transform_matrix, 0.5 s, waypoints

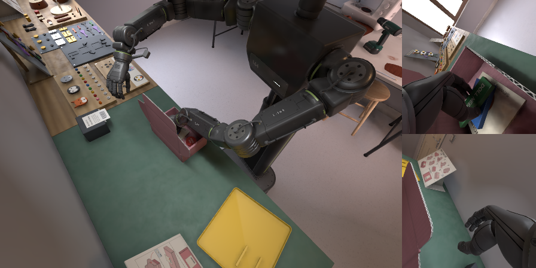R 582 -252 1082, 12 12 -98, 69 70 17, 31, tips 12 17 105, 18 61 105, 4 60 105, -10 61 102, -23 63 91. L 431 -192 818, 24 5 -97, -24 97 0, 28, tips 13 -18 105, 18 -59 105, 3 -58 105, -10 -53 102, -23 -74 92. Base. Camera 610 366 1629, -30 -48 -83, -87 48 4
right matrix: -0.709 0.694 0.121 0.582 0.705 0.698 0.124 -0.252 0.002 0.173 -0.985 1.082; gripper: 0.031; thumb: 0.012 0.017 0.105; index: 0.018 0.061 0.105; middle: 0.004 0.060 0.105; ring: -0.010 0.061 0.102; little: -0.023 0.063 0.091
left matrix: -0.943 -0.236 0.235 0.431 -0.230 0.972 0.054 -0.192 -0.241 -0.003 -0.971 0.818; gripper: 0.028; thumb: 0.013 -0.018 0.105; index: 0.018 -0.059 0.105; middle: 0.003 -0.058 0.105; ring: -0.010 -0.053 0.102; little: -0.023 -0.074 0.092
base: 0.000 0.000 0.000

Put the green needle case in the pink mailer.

right matrix: -0.709 0.695 0.120 0.582 0.705 0.699 0.123 -0.252 0.001 0.172 -0.985 1.082; middle: 0.004 0.060 0.104; little: -0.023 0.064 0.091
left matrix: -0.943 -0.238 0.231 0.431 -0.231 0.971 0.055 -0.191 -0.238 -0.002 -0.971 0.817; gripper: 0.036; thumb: 0.013 -0.013 0.105; index: 0.018 -0.063 0.105; middle: 0.004 -0.062 0.105; ring: -0.010 -0.057 0.102; little: -0.023 -0.078 0.091
